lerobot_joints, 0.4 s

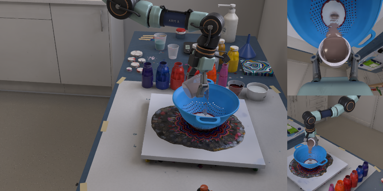R joints -26 47 43 -8 -97 136, 511 216 210, -6 -18 -98, 94 -34 0, 62. Torso joints 536. Base. Camera 1102 -606 795, -61 59 -52, 69 72 1
{"j1.pos": -26.1, "j2.pos": 46.5, "j3.pos": 42.5, "j4.pos": -7.6, "j5.pos": -96.8, "j6.pos": 135.7, "grip.pos": 64, "t1.pos": 536.2, "forward.pos": 0.0, "left.pos": 0.0, "turn_left.pos": 0.0}

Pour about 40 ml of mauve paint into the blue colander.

{"j1.pos": -27.3, "j2.pos": 52.2, "j3.pos": 31.5, "j4.pos": -10.3, "j5.pos": -95.2, "j6.pos": 137.4, "grip.pos": 54, "t1.pos": 536.2, "forward.pos": 0.1, "left.pos": -0.3, "turn_left.pos": 0.0}
